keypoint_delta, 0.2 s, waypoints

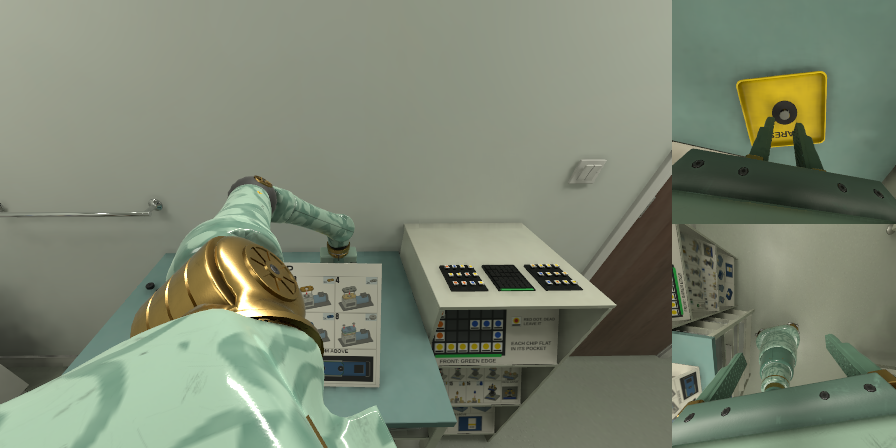R 445 333 -71, 0 100 0, 39 0 -92, 110. L 6 610 597, -1 100 1, 100 1 3, 27. Base. Head 67 33. Camera 1516, 0 55 84, 100 0 0

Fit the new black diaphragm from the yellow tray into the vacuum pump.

R500500500 L500505501 B500500500
